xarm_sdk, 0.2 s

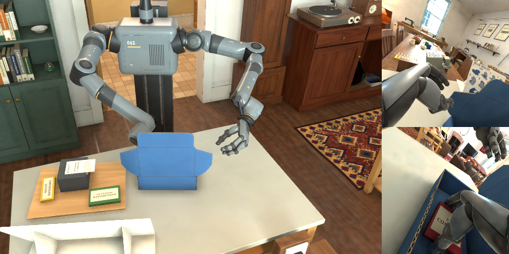R 573 118 818, 2 3 -100, 16 99 3, 96, tips 17 -14 121, 28 99 126, 6 98 125, -17 98 121. L 635 330 1010, 34 -84 -43, -93 -36 -2, 31, tips 17 -23 123, 26 -71 125, 6 -71 124, -13 -40 66. Base. Camera 1665 204 1829, -81 0 -58, 0 100 1
right.set_servo_cartesian([573.2, 118.2, 817.8, 178.3, 0.9, 170.6])
right.set_gripper_position(850)
right.move_thumb(16.7, -14.4, 121.2)
right.move_index(28.3, 98.9, 125.7)
right.move_middle(5.6, 97.6, 124.7)
right.move_ring(-17.2, 97.9, 121.2)
left.set_servo_cartesian([635.3, 329.9, 1010.3, -177.7, -64.5, -70.7])
left.set_gripper_position(279)
left.move_thumb(16.8, -22.6, 123.4)
left.move_index(25.7, -70.7, 124.9)
left.move_middle(5.6, -70.6, 124.4)
left.move_ring(-13.1, -39.9, 66.4)
base.move(0.0, 0.0, 0.0)

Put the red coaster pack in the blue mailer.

right.set_servo_cartesian([573.4, 118.3, 822.6, 178.5, 0.9, 170.6])
right.move_thumb(16.7, -19.4, 119.2)
right.move_index(29.3, 104.9, 123.7)
right.move_middle(5.6, 104.6, 124.7)
right.move_ring(-18.2, 103.9, 121.2)
left.set_servo_cartesian([635.4, 329.9, 1010.3, -177.7, -64.5, -70.7])
left.move_thumb(17.0, -22.5, 123.4)
left.move_index(25.4, -70.4, 124.9)
left.move_middle(5.6, -70.2, 124.7)
left.move_ring(-13.2, -40.0, 66.1)
